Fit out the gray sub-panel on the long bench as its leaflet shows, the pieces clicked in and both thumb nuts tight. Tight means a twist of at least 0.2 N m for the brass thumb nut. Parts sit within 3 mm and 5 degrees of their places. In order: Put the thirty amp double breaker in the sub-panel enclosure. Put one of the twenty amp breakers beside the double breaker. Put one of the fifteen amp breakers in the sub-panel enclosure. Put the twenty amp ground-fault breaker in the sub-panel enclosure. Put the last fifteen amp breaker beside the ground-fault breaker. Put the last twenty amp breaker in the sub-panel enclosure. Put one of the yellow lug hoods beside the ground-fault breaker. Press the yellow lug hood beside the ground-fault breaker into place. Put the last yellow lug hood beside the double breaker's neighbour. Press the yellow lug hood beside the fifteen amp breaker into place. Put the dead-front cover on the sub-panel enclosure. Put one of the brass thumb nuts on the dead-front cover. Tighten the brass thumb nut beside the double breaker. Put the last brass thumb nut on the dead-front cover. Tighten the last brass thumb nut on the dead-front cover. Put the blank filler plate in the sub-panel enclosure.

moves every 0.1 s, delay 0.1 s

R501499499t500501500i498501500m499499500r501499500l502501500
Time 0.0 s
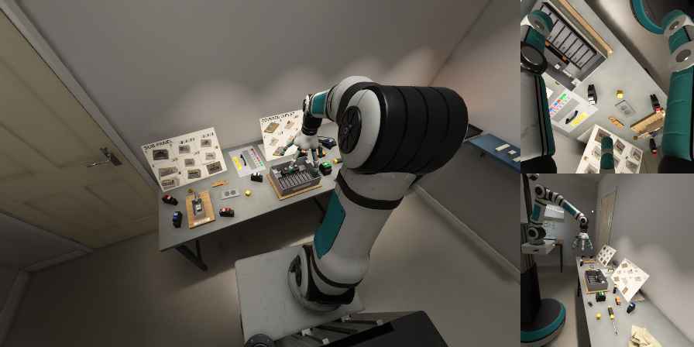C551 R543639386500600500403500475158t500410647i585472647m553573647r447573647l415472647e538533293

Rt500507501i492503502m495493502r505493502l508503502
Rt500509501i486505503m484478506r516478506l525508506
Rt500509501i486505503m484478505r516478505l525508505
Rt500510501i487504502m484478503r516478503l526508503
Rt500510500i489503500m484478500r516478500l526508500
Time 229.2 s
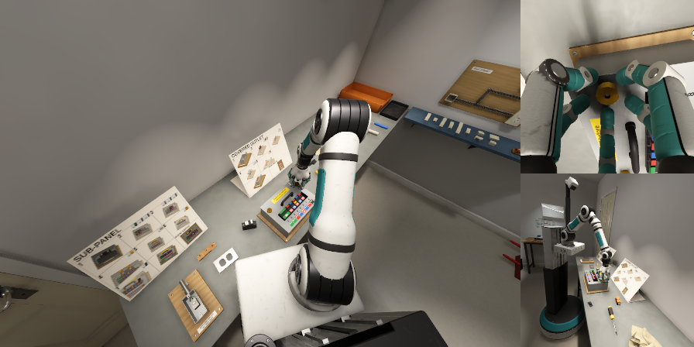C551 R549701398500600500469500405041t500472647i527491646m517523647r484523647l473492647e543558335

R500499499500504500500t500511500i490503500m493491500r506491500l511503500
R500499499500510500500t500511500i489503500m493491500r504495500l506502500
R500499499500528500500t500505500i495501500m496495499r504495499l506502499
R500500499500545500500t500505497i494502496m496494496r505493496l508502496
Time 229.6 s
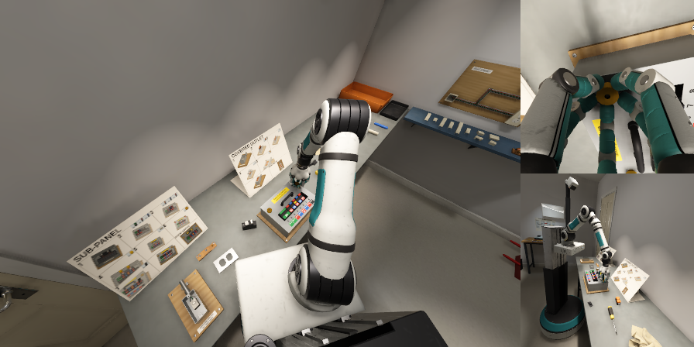C551 R549701398500600500456500410022t500481648i518494648m511515648r489516648l482495648e543558335

R500500498500553500500t500513491i483506488m489485488r511483488l519505488
R500500499500554500500t500520487i474509481m483477481r517476481l528508481
R501499499500553500500t500522486i472509480m482476479r518475479l529509479
R500499498500553500500m482477480l528509480
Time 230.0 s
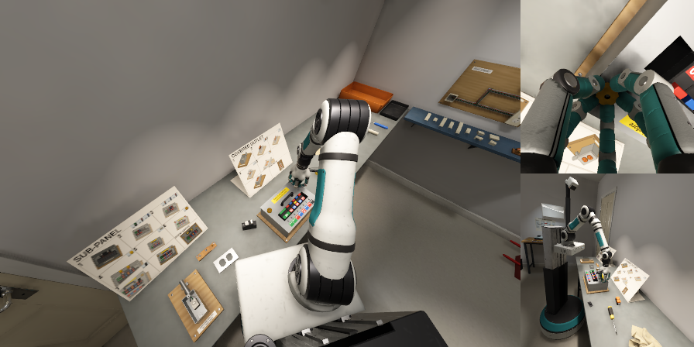C551 R549701398500600500406500465019t500482646i518495646m511514647r490514647l484495646e543558334

R500499498500554500500t500521487
R500498498500554500500
R500499498500553500500
R500499498500553501500
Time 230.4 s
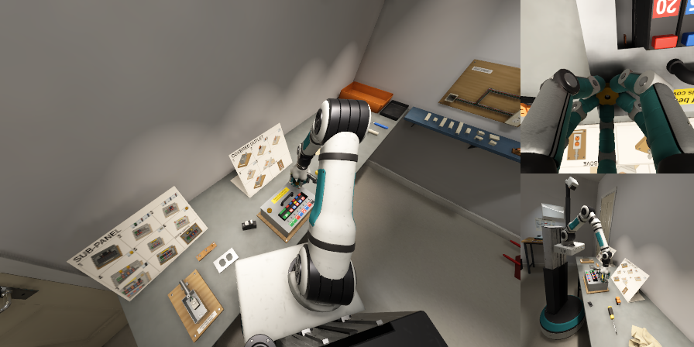C551 R549701398500600500414500551019t500482646i517495646m511514646r489513647l484495646e543558334

R500498498500554501500
R500499498500554500500
R500499499500553500500
R500499499500553500500
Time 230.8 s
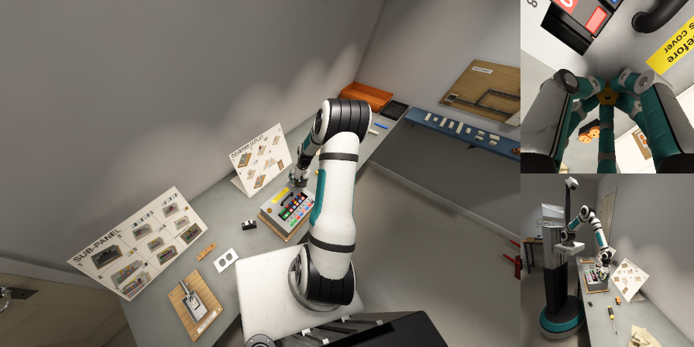C551 R549701398500600501466499594019t500482646i517495646m511514646r489513647l484495646e543558334

R500499499500553501500
R499499499500554501500
R499499499500554500500
R500499499500553500500
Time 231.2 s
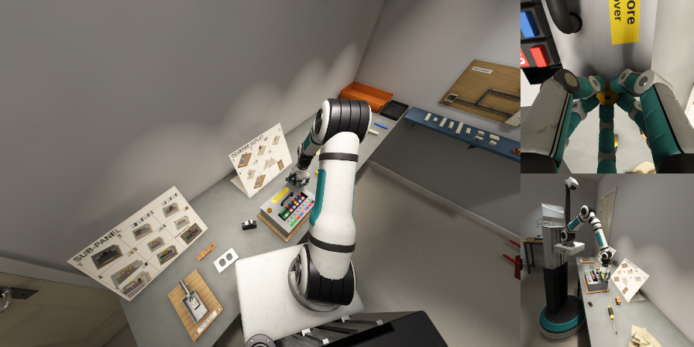C551 R549701398500600500543500590019t500482646i517495646m511514646r489513647l484495646e543558335

R500499499500553501500i472507481m481477480r519477480
R500499499500554501500
R500499499500554500500
R500499499500553500500
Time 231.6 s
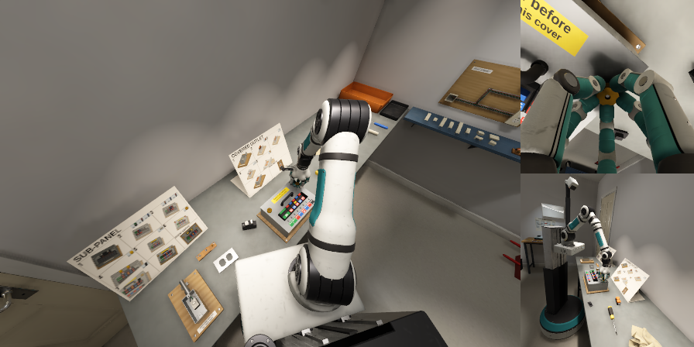C551 R549701398500600500594500533019t500482646i517494646m511514646r490514647l484495646e543559335

R500499499500553500500
R500499499500554500500
R500499499500554500500
R500499499500553500500
